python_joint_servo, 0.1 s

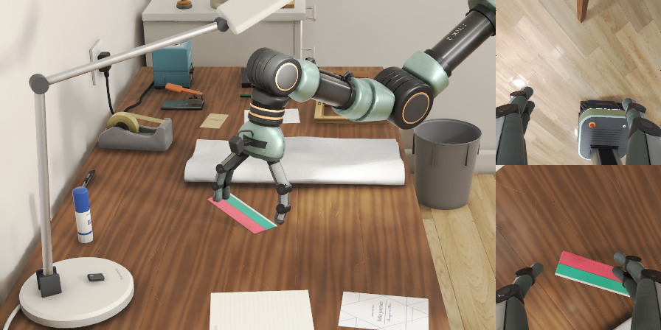R joints 48 13 68 10 -103 70, 673 -347 763, 23 -2 -97, 24 -97 8, 104, tips 0 -62 146, 12 60 147, -12 59 147. L joints 26 0 85 0 -111 90, 544 237 638, 0 0 -100, 0 -100 0, 126, tips 0 75 145, 12 -74 147, -12 -74 147. Torso joints 515. Camera 1500 615 1429, -59 -69 -42, -75 66 -2
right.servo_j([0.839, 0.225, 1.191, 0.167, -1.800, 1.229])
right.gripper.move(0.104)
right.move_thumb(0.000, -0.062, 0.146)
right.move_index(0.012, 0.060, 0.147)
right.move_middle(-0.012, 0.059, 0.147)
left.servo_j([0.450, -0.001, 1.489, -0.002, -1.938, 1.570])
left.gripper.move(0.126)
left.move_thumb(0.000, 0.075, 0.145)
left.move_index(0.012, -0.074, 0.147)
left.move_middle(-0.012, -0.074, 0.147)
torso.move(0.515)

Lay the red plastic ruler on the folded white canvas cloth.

right.servo_j([0.882, 0.245, 1.117, 0.178, -1.831, 0.932])
right.gripper.move(0.089)
right.move_thumb(0.000, -0.056, 0.146)
right.move_index(0.012, 0.049, 0.147)
right.move_middle(-0.012, 0.048, 0.147)
